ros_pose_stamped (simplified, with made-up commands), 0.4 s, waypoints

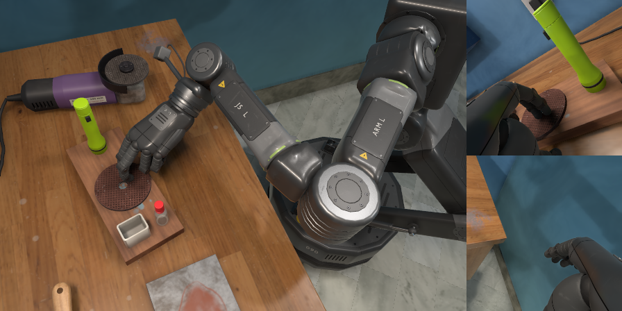R 431 73 214, 0 0 -100, 100 0 0, 96, tips 15 -12 123, 21 106 124, 4 106 125, -13 107 122, -28 104 102. L 404 581 30, 9 30 -95, -25 -91 -32, 48, tips 15 -16 125, 24 -78 126, 7 -81 126, -10 -41 66, -22 -39 59. Camera 119 845 628, 21 -51 -83, -88 -47 7
right_pose: {position: {x: 0.4307, y: 0.0728, z: 0.2136}, orientation: {x: -0.707, y: -0.707, z: 0.001, w: 0.000}}
right_gripper: {position: 0.0960}
right_thumb: {thumb_x: 0.0149, thumb_y: -0.0120, thumb_z: 0.1231}
right_index: {index_x: 0.0211, index_y: 0.1056, index_z: 0.1242}
right_middle: {middle_x: 0.0039, middle_y: 0.1063, middle_z: 0.1253}
right_ring: {ring_x: -0.0126, ring_y: 0.1067, ring_z: 0.1216}
right_little: {little_x: -0.0282, little_y: 0.1043, little_z: 0.1022}
left_pose: {position: {x: 0.4044, y: 0.5812, z: 0.0296}, orientation: {x: -0.978, y: 0.134, z: -0.024, w: 0.158}}
left_gripper: {position: 0.0483}
left_thumb: {thumb_x: 0.0147, thumb_y: -0.0163, thumb_z: 0.1247}
left_index: {index_x: 0.0241, index_y: -0.0779, index_z: 0.1255}
left_middle: {middle_x: 0.0067, middle_y: -0.0813, middle_z: 0.1255}
left_ring: {ring_x: -0.0102, ring_y: -0.0405, ring_z: 0.0655}
left_little: {little_x: -0.0218, little_y: -0.0388, little_z: 0.0591}

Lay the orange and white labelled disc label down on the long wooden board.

right_pose: {position: {x: 0.4312, y: 0.0727, z: 0.2135}, orientation: {x: -0.707, y: -0.707, z: 0.001, w: 0.000}}
left_pose: {position: {x: 0.4021, y: 0.5765, z: 0.0723}, orientation: {x: -0.978, y: 0.134, z: -0.021, w: 0.155}}
left_gripper: {position: 0.0632}
left_thumb: {thumb_x: 0.0147, thumb_y: -0.0088, thumb_z: 0.1247}
left_index: {index_x: 0.0239, index_y: -0.0852, index_z: 0.1256}
left_middle: {middle_x: 0.0066, middle_y: -0.0845, middle_z: 0.1256}
left_ring: {ring_x: -0.0102, ring_y: -0.0406, ring_z: 0.0656}
left_little: {little_x: -0.0213, little_y: -0.0389, little_z: 0.0584}
